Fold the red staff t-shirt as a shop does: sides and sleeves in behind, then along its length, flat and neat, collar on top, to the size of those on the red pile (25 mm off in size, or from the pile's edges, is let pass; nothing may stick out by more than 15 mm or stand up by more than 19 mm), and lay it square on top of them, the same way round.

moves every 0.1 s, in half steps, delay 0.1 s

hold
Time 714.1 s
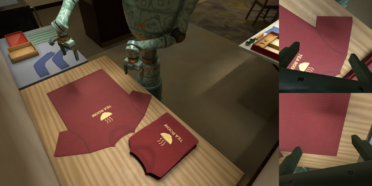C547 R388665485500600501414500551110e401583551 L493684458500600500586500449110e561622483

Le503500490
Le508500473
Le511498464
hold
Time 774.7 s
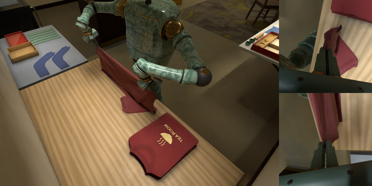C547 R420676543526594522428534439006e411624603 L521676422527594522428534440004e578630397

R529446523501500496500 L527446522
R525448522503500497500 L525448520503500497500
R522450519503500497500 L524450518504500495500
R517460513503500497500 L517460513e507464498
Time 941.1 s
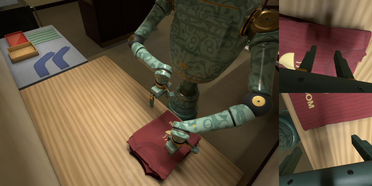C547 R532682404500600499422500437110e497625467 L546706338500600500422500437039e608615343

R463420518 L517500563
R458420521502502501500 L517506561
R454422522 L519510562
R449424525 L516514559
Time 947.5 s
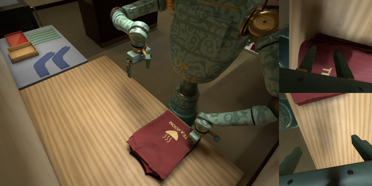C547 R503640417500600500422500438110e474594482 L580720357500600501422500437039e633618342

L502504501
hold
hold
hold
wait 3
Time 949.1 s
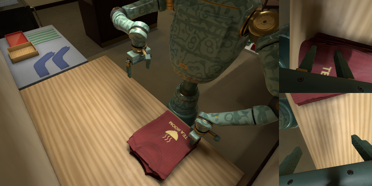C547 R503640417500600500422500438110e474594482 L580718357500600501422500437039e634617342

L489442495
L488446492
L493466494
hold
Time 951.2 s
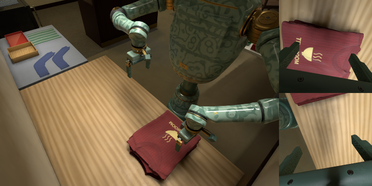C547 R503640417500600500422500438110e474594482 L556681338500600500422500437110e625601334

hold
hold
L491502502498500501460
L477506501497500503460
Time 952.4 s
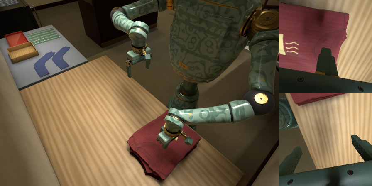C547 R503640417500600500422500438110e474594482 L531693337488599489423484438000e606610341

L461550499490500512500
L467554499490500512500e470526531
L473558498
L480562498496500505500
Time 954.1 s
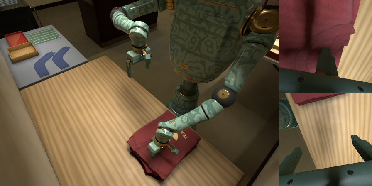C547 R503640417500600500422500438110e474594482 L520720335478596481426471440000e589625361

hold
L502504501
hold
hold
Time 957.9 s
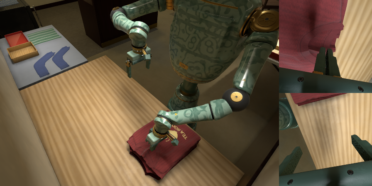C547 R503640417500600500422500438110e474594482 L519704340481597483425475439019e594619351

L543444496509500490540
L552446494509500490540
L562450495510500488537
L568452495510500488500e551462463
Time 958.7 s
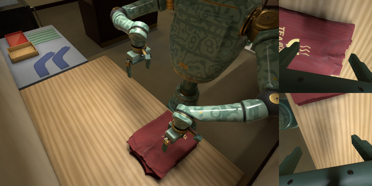C547 R503640417500600500422500438110e474594482 L544684338495600496422493437109e614606337

L562482493507500492500
L541490495
L519496499503500497500
L506498500
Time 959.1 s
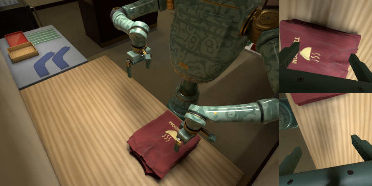C547 R503640417500600500422500438110e474594482 L556681337499600500422499437109e625602334

hold
hold
L492504498498500501460
L481510492498500501460
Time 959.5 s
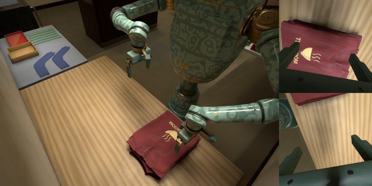C547 R503640417500600500422500438110e474594482 L556681337499600500422500437109e625602334

L465522485497500503460
L450534479494500507460
L446542478493498508460
L448544478493498508465
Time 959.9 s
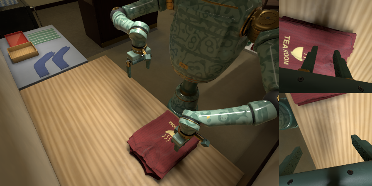C547 R503640417500600500422500438110e474594482 L548687333496600497422496437024e619605336

L454548480493500508500
L460550482491500508500
L467552484491500508500
L472552488493500508500
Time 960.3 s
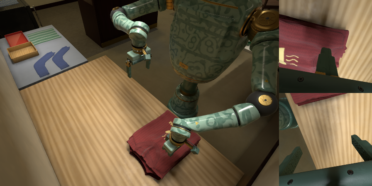C547 R503640417500600500422500438110e474594482 L539697329492599493423489437000e610612340

L479556492494500507500
L483560493
L489564495497500503500
L490562497
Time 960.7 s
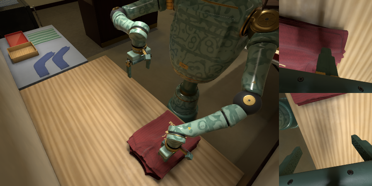C547 R503640417500600500422500438110e474594482 L534709327488599490424485437000e603618347

L496548499
L500528500498500501500
L502512501
L500504500
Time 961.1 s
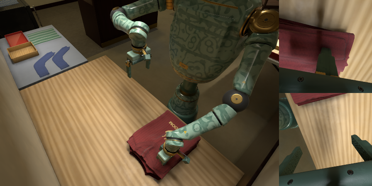C547 R503640417500600500422500438110e474594482 L533718327487599489424483438000e597623353

hold
hold
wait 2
L500500500
L500502500
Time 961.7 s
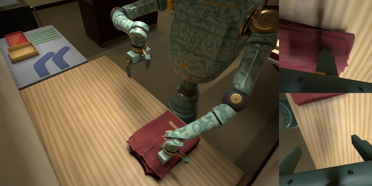C547 R503640417500600500422500438110e474594482 L533718326487599488424483437000e597623354

hold
hold
L500502500
hold
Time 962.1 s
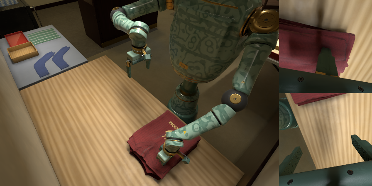C547 R503640417500600500422500438110e474594482 L533719326487599488424483437000e596624354

hold
hold
L502500499
L503500497
L506500495
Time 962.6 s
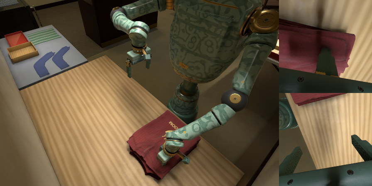C547 R503640417500600500422500438110e474594482 L533719326487599489424483437000e596624354

L506500493
L506500493
L506502493
L506500495
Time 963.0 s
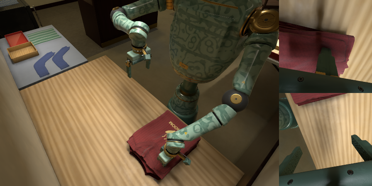C547 R503640417500600500422500438110e474594482 L534719325487599489424483437000e597624354

L503500497
hold
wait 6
L502500499
L506500495
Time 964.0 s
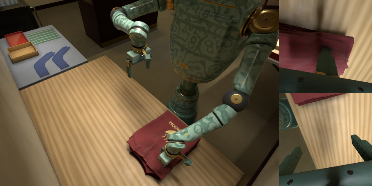C547 R503640417500600500422500438110e474594482 L535719325487599489424483437000e597624354

L507500492
L506502493
L506502495
L502500499
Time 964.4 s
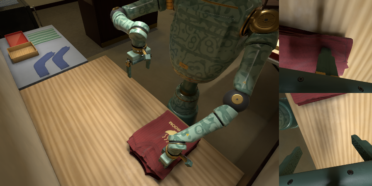C547 R503640417500600500422500438110e474594482 L536719323487599489424483437000e598624354

hold
hold
hold
L500490500
L502478501
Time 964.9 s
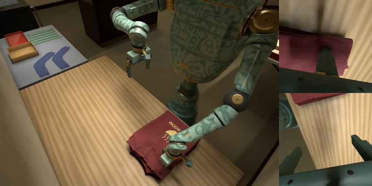C547 R503640417500600500422500438110e474594482 L536719323487599489424483437000e598624353

L504460501
L504444501
L507438504502500499500
L508442507505500497500
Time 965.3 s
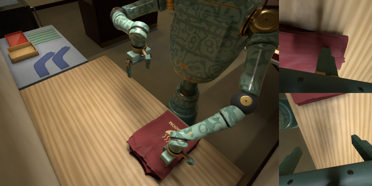C547 R503640417500600500422500438110e474594482 L537711323487598488424483437000e603620348

L505462506503502497500
hold
hold
hold
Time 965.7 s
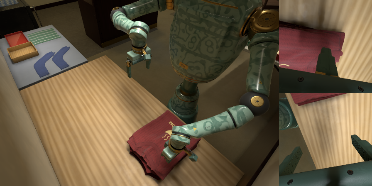C547 R503640417500600500422500438110e474594482 L538703324489599490423485438000e607616344

L510476507503500497540
L521452514506500495540
L530442517506500493540
L537444523507500492540
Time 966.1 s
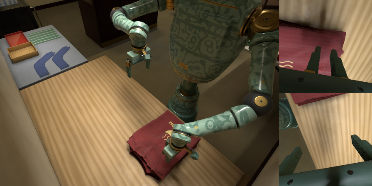C547 R503640417500600500422500438110e474594482 L539699326490599492423487438037e610614342

L542446527507500492540
L545448530507500492534
L551452532507500492500
L551456532506500493500
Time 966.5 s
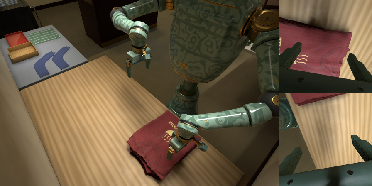C547 R503640417500600500422500438110e474594482 L548688331496600496422494437110e618608337

L543468525506500495500e531474486
L528480517506500495500
L512490510
hold
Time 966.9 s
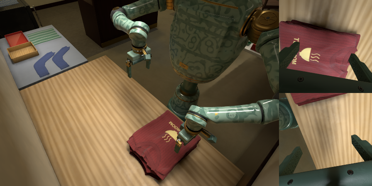C547 R503640417500600500422500438110e474594482 L556681336499600500422499437110e626603334

L502500501
hold
hold
hold
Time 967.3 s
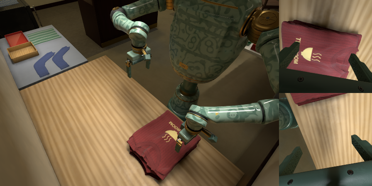C547 R503640417500600500422500438110e474594482 L557680337500600500422500437110e626603334

L498492506
L499480512
L496464522
L493452529
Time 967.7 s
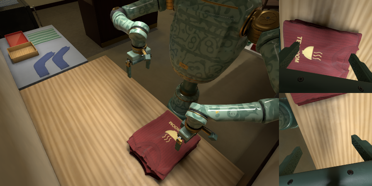C547 R503640417500600500422500438110e474594482 L556678338500600500422500437110e626602334

L494446534
L494446536
L494446536
L494446534
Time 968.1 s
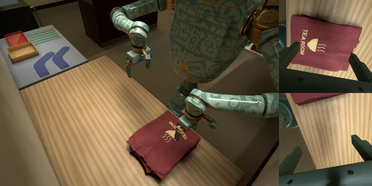C547 R503640417500600500422500438110e474594482 L555667345499600500422500437110e625598333

L494446534
L494446536
L494446536
L494450534499500498500
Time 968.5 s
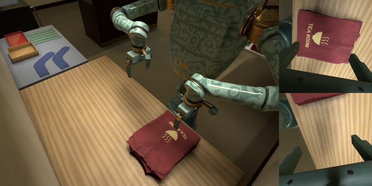C547 R503640417500600500422500438110e474594482 L553655353499600500422500437110e623593331

L495462526
L497474516
hold
L499496502
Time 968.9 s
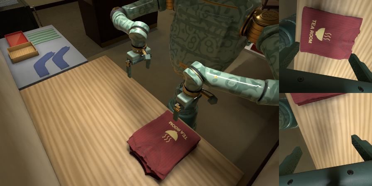C547 R503640417500600500422500438110e474594482 L552648357500600499422500437110e619588331

hold
hold
hold
hold
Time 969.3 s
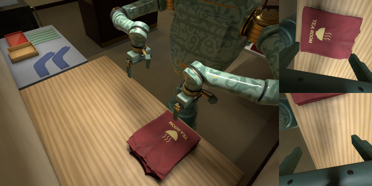C547 R503640417500600500422500438110e474594482 L552648357501600499422500437110e619588331

L502500501
hold
hold
hold
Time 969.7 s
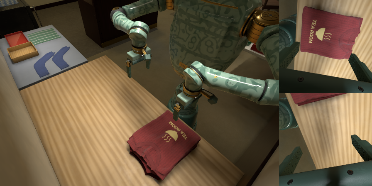C547 R503640417500600500422500438110e474594482 L552648357500600499422500437110e619588331

done
